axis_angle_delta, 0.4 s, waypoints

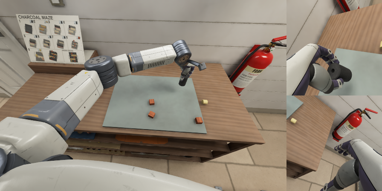R 360 -517 262, 0 0 -100, 100 0 0, 96, tips 15 -12 123, 21 106 124, 4 106 125, -13 107 122, -28 104 102. L 653 -119 148, 1 0 -100, -81 58 -1, 33, tips 15 -20 124, 24 -68 125, 6 -69 126, -10 -40 58, -22 -40 53. Base. Head 12 52. Camera 123 15 600, 60 13 -79, 21 -98 0

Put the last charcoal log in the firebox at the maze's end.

right position: 0.0 0.0 0.0; rotation: -0.88 0.48 -0.07 0.1
left position: -1.7 10.2 0.4; rotation: 0.04 0.97 -0.22 0.4; gripper: 1.8; thumb: 0.1 -2.1 -0.5; index: -0.1 1.0 -0.2; middle: -0.1 1.1 -0.4; ring: 0.0 0.0 -0.1; little: 0.0 -0.1 -0.1
base: 0.0 0.0 0.0
